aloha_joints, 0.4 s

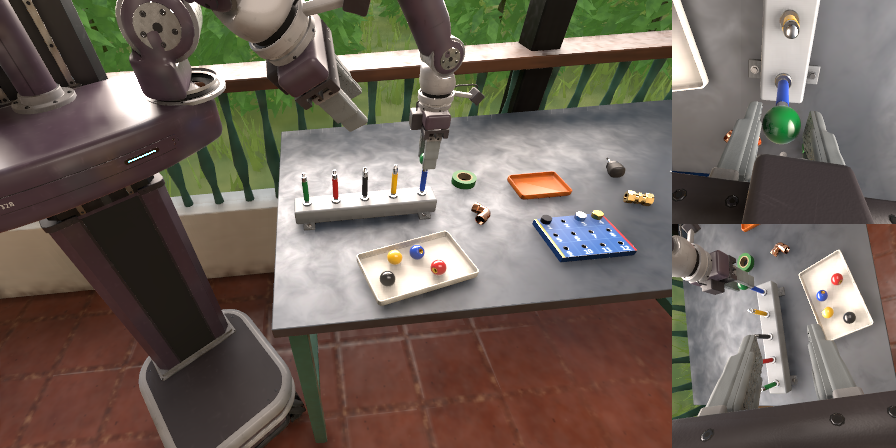R joints -53 29 15 84 51 26 142, 343 310 381, 5 63 -77, 77 -52 -38, 41. L joints 62 54 16 79 0 30 167, 275 598 141, 1 0 -100, -76 64 0, 39. Torso joints 822. Camera 682 6 588, -58 45 -68, 65 76 -4
[1.088, 0.938, 0.284, 1.382, 0.006, 0.529, 2.919, 0.42, -0.917, 0.501, 0.268, 1.467, 0.895, 0.460, 2.474, 0.44, 0.822]

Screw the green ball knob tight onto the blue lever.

[1.090, 0.938, 0.286, 1.377, 0.009, 0.531, 2.613, 0.32, -0.919, 0.501, 0.268, 1.467, 0.894, 0.459, 2.476, 0.44, 0.822]
